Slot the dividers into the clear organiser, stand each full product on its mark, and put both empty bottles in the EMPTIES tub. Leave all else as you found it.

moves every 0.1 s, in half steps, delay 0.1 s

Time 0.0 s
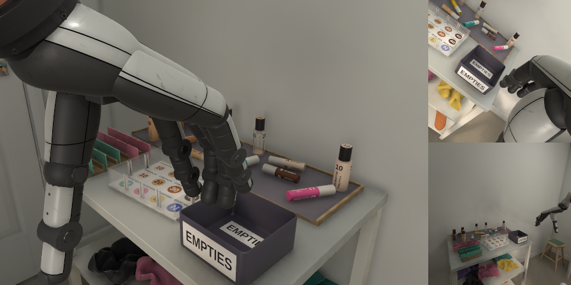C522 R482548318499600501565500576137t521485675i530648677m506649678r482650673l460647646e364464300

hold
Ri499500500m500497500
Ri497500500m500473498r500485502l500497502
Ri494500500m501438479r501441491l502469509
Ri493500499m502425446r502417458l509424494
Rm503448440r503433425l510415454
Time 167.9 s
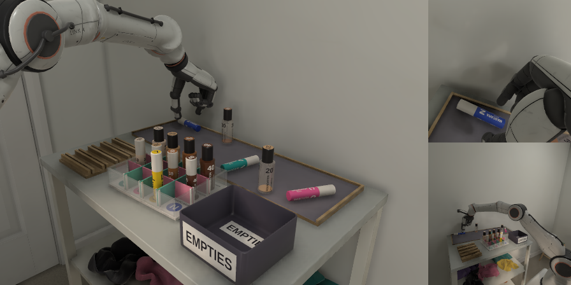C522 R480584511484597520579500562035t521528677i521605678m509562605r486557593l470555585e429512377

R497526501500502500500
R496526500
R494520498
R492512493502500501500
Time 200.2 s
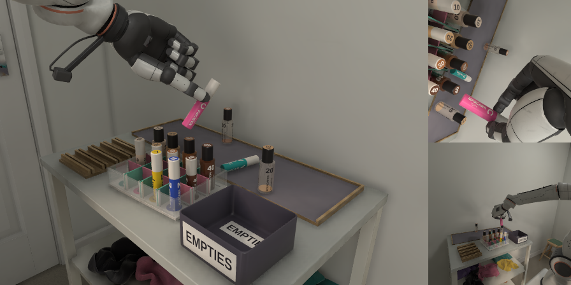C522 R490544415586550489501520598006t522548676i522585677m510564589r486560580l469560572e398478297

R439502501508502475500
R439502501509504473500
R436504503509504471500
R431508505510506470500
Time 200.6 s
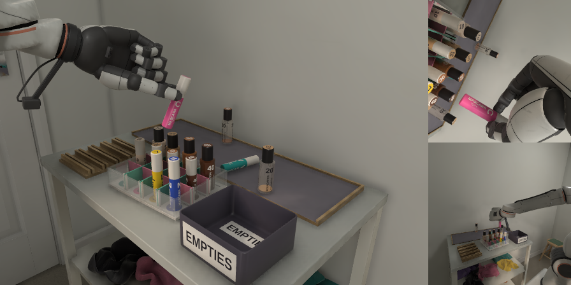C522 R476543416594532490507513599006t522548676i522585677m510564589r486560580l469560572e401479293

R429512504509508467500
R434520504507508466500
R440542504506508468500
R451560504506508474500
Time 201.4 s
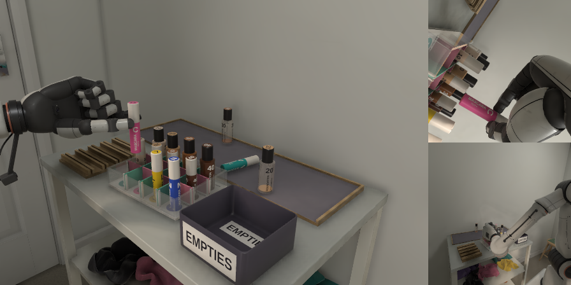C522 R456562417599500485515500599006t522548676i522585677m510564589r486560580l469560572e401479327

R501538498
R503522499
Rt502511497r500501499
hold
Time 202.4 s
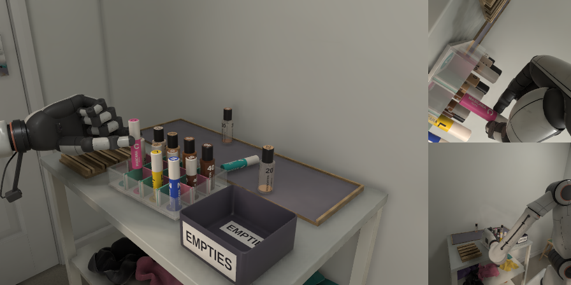C522 R456567417599499484516500599006t522548676i522585677m510564589r486561579l469560572e400480333

hold
R501506498
R501516498
R501532498501500498500
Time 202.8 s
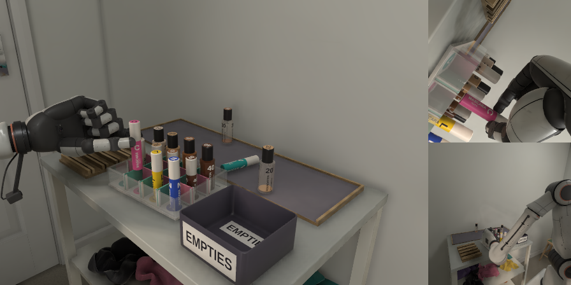C522 R456570417599499484516500599006t522548676i522585677m510564589r486561579l469560572e399480335

R501546498501500496500
R501546498501500496500
R501540498
R503528499
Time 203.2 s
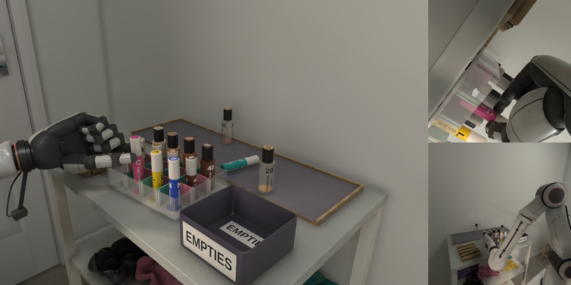C522 R456579417599497484516499599006t522548676i522585677m510564589r486561579l469560572e397484346

R503518499
hold
hold
hold
Rt501506499i501495499
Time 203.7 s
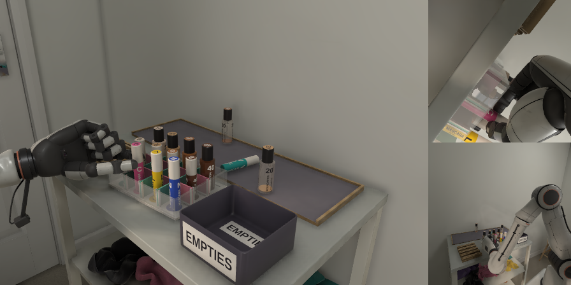C522 R456581417599497484516499599006t521548676i522585677m510564589r486561579l469560572e397485348

Rt501500500i500499500
R501498496t500499500i500501500
Rt500498500i500501500
R501498498t500498500i500502500
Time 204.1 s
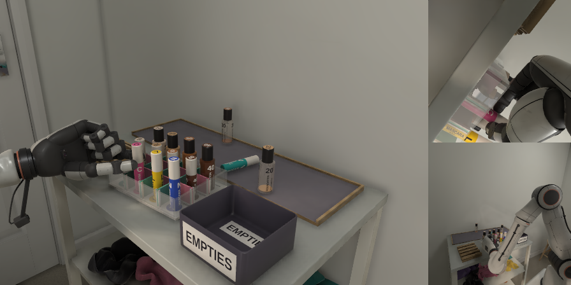C522 R456581417599497484516499599009t521546676i522587678m509564589r486561579l469560572e397485348

Rt500497500i499503500
R501492498t500492500i499509500m500497504r500498505l501497503
R501482498t500489500i499511500m500499505l500498504
R501464498i500509500m499499511r500496506l501497508
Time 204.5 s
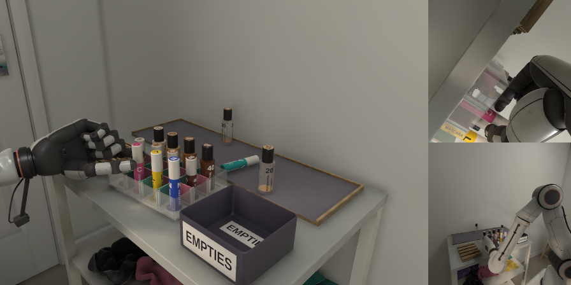C522 R456579417599497484516499599020t521538677i521595678m510562593r486559583l469557575e397485346

R503448499t500495500m499501507r500498508l501499505
R503436497499500502500m500500504
R507426499499498504500m500500503r500501505l500500502
R511422500500496506500m500500503r500500503l500500502
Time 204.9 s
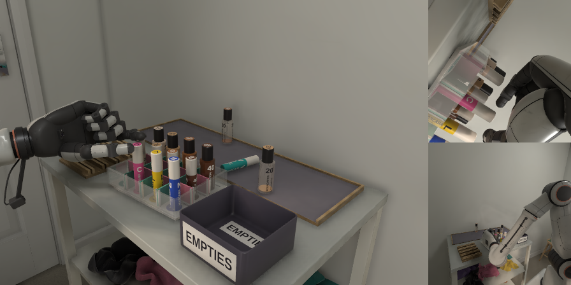C522 R457566417599499485515500599027t521533677i522600678m509562600r486557591l469556581e400480332

R516420502498496510500m500500503r500500503l500500502
R526420506496494516500m500500503l501500502
R535430510495490524500m500500503l501499503
R542454513493488527500t500504499i500496499m500500501r500500499l501499501
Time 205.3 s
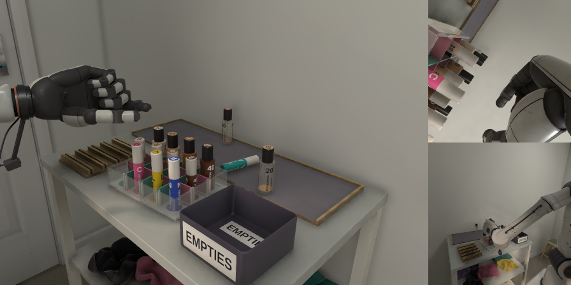C522 R462551419599510489511505599027t521533677i522600678m509562604r486557594l470556584e404477309

R544474513491488529500t500501500i500499500m500500501r499500500l500500501
R547488517490488530500t500503500i500497500r500500499l500500499
R545492516490488530500t500499501i499500501r500500501l500500501
R547494517490490530500t500502500i500498500r500500499l501500500
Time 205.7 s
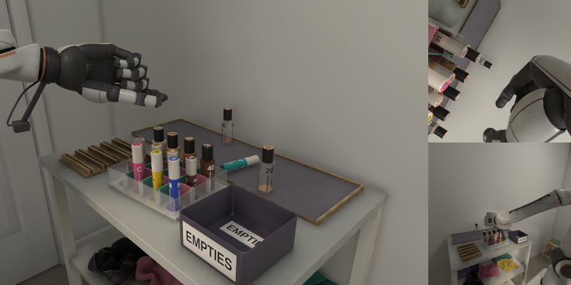C522 R473548423594534495500516599024t521535677i521599678m509562605r486557594l470555584e403478300

R545496516490490530500t500499500i499500500r500500501
R543498515491490529500
R542500515494492526500t500499500
R542504515494494526500
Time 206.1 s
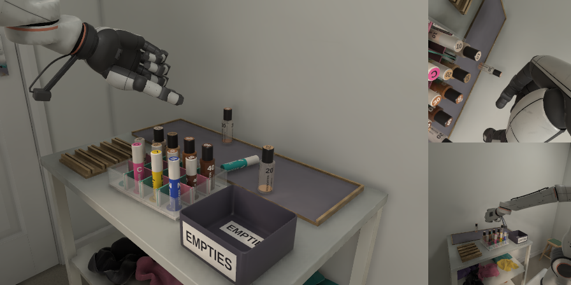C522 R481549427586550497491521597024t521535677i521598678m509562605r486557594l470555584e401478302

R540508514495494524500
R542510515495494524500
R542512515495494524500i500499500
R542514515495494524500t500501500
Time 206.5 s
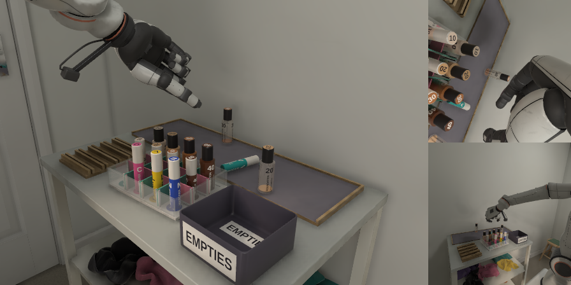C522 R490552431574567498482523596024t521535677i521598678m509562605r486557594l470555584e404477311

R543520515496494526500
R547524517497492529500
R551528518497492529500i500499500
R550530520497492529500t500501500
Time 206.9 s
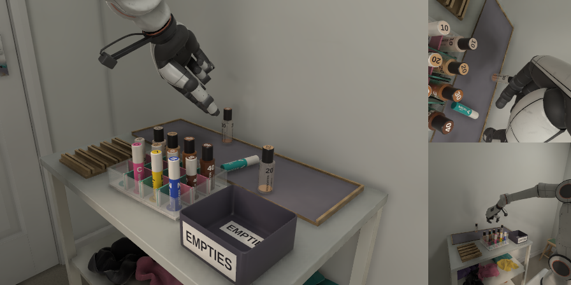C522 R498558435561579499473522594023t521535677i521598678m509562605r486557594l470555584e413478323

R549536517499492530500
R550538516499492530500i500499500
R552540516498492532500
R551544518500492532500i500498500
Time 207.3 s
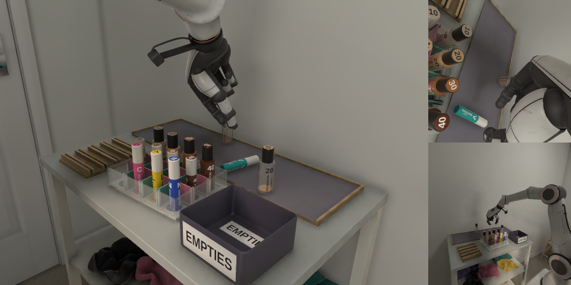C522 R508567439540592501463516592022t521536677i521598678m509562605r486557594l470555584e428484337

R550546516501490530500
R550544516499490530500
R547542517497490529500
R545538516498490527500
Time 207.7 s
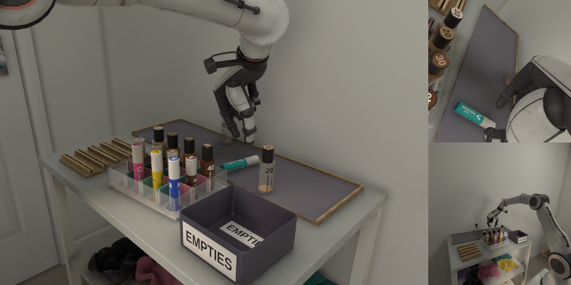C522 R519578444515599502452505588022t521536677i522596678m509562605r486557594l470555584e448499349

R540534514497492525500t500501500
R532530511496494520500
R520522508497496514500
R512512503499496508500
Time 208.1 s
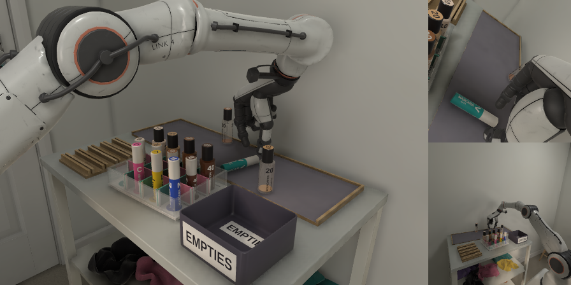C522 R525584446501600501448500585021t521537677i522596678m509562605r486557594l470555584e463518357

R504504501
hold
R500498500
hold
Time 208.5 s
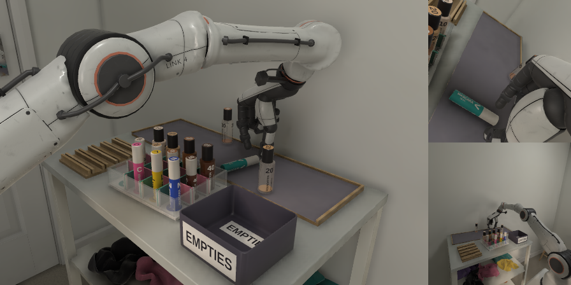C522 R525584446500600501447499585021t521537677i522596678m509562605r486557594l470555584e465521358

hold
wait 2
R496498499
hold
R496498499
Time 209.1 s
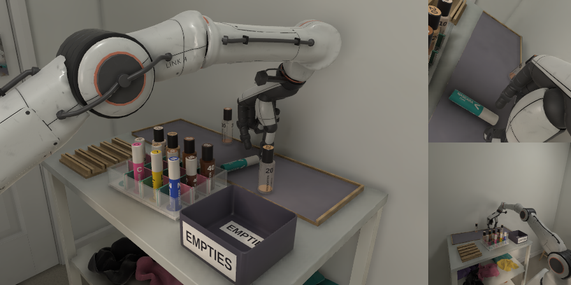C522 R525584447500600501447500585021t521537677i522596678m509562605r486557594l470555584e465521358

hold
hold
R497502503
R495506507499500502500
